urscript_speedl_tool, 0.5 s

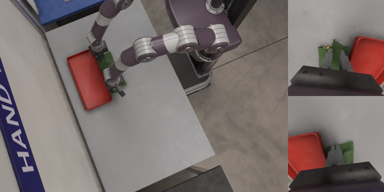R -265 1439 566, -1 100 0, 92 1 38, 2. L -172 1432 377, 1 100 0, -92 1 -38, 25. Base. Camera 1462, -1 98 22, 100 1 0

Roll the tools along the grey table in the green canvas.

speedl(in_tool([0.000, 0.000, 0.000, 0.00, 0.00, 0.00]), a=5) # right
rq_move(242) # right
speedl(in_tool([0.000, 0.000, 0.027, 0.00, 0.00, 0.00]), a=5) # left
rq_move(188) # left
set_base([0.000, 0.000, 0.000])
